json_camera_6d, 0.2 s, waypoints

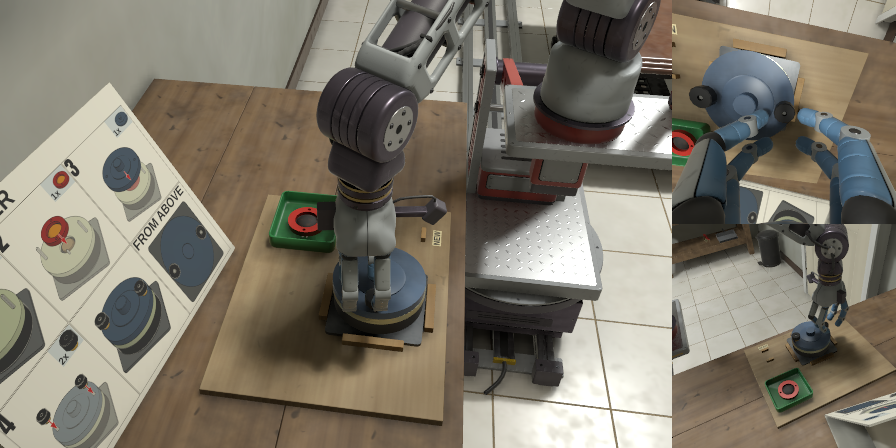R 32 77 831, 1 73 68, 5 68 -73, 31, tips 18 -24 147, 18 23 146, -18 22 146, -18 -22 146. Base. Camera 720, 0 -74 -67
{"arm": {"position": [0.032, 0.077, 0.831], "rotation": [0.999, -0.037, 0.032, 0.048, 0.677, -0.734], "gripper": 0.031, "thumb": [0.018, -0.024, 0.147], "index": [0.018, 0.023, 0.146], "middle": [-0.018, 0.022, 0.146], "ring": [-0.018, -0.022, 0.146]}, "base": [0.000, 0.000, 0.000]}

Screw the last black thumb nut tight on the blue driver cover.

{"arm": {"position": [0.032, 0.070, 0.825], "rotation": [0.999, -0.037, 0.031, 0.048, 0.677, -0.734], "gripper": 0.031, "thumb": [0.018, -0.024, 0.146], "index": [0.018, 0.023, 0.146], "middle": [-0.018, 0.024, 0.147], "ring": [-0.018, -0.023, 0.146]}, "base": [0.000, 0.000, 0.000]}
